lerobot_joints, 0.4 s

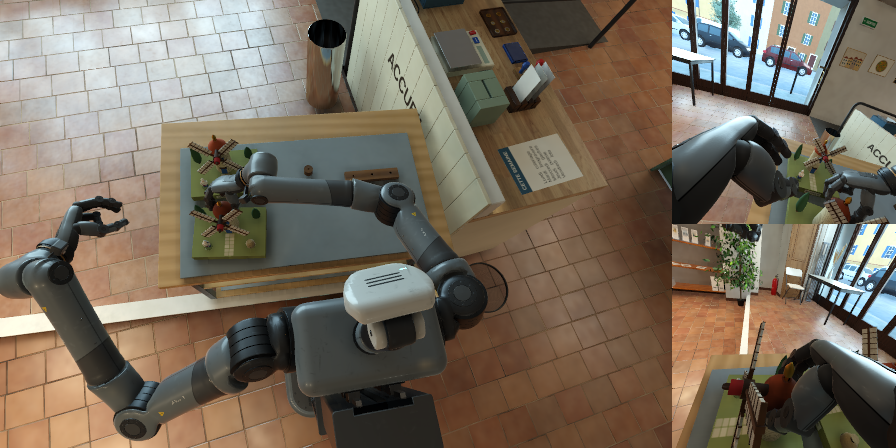R joints 76 5 -70 73 79 -48 27, 478 310 169, -35 20 -91, 51 86 0, 50, tips 17 13 124, 26 79 125, 6 79 125, -14 42 56. L joints -27 56 60 113 104 -74 34, 410 517 354, 31 -72 -62, -92 -40 0, 28, tips 17 -25 123, 26 -69 125, 6 -69 124, -13 -40 67. Torso joints 745. Base. Camera 32 136 1184, 33 -14 -93, -15 -98 10
{"right_j1.pos": 76.3, "right_j2.pos": 4.7, "right_j3.pos": -70.0, "right_j4.pos": 73.0, "right_j5.pos": 79.0, "right_j6.pos": -47.8, "right_j7.pos": 27.1, "right_grip.pos": 52, "right_thumb_x.pos": 17.2, "right_thumb_y.pos": 12.6, "right_thumb_z.pos": 123.6, "right_index_x.pos": 26.5, "right_index_y.pos": 78.9, "right_index_z.pos": 124.8, "right_middle_x.pos": 5.6, "right_middle_y.pos": 79.4, "right_middle_z.pos": 124.7, "right_ring_x.pos": -13.5, "right_ring_y.pos": 42.3, "right_ring_z.pos": 56.2, "left_j1.pos": -27.2, "left_j2.pos": 55.9, "left_j3.pos": 59.5, "left_j4.pos": 113.3, "left_j5.pos": 104.2, "left_j6.pos": -74.4, "left_j7.pos": 34.1, "left_grip.pos": 29, "left_thumb_x.pos": 16.9, "left_thumb_y.pos": -24.8, "left_thumb_z.pos": 123.4, "left_index_x.pos": 25.5, "left_index_y.pos": -69.0, "left_index_z.pos": 124.5, "left_middle_x.pos": 5.6, "left_middle_y.pos": -68.9, "left_middle_z.pos": 124.2, "left_ring_x.pos": -13.1, "left_ring_y.pos": -40.5, "left_ring_z.pos": 66.7, "t1.pos": 745.3, "forward.pos": 0.0, "left.pos": 0.0, "turn_left.pos": 0.0}

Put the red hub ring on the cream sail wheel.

{"right_j1.pos": 76.4, "right_j2.pos": 4.7, "right_j3.pos": -69.9, "right_j4.pos": 73.0, "right_j5.pos": 79.1, "right_j6.pos": -48.0, "right_j7.pos": 27.0, "right_grip.pos": 52, "right_thumb_x.pos": 17.2, "right_thumb_y.pos": 11.4, "right_thumb_z.pos": 123.6, "right_index_x.pos": 26.5, "right_index_y.pos": 80.0, "right_index_z.pos": 124.8, "right_middle_x.pos": 5.6, "right_middle_y.pos": 80.4, "right_middle_z.pos": 124.7, "right_ring_x.pos": -13.4, "right_ring_y.pos": 42.4, "right_ring_z.pos": 56.1, "left_j1.pos": -27.2, "left_j2.pos": 55.9, "left_j3.pos": 59.5, "left_j4.pos": 113.3, "left_j5.pos": 104.2, "left_j6.pos": -74.4, "left_j7.pos": 34.1, "left_grip.pos": 29, "left_thumb_x.pos": 17.0, "left_thumb_y.pos": -24.8, "left_thumb_z.pos": 123.4, "left_index_x.pos": 25.6, "left_index_y.pos": -68.9, "left_index_z.pos": 124.6, "left_middle_x.pos": 5.6, "left_middle_y.pos": -68.8, "left_middle_z.pos": 124.3, "left_ring_x.pos": -13.2, "left_ring_y.pos": -40.4, "left_ring_z.pos": 66.8, "t1.pos": 745.3, "forward.pos": 0.0, "left.pos": 0.0, "turn_left.pos": 0.0}
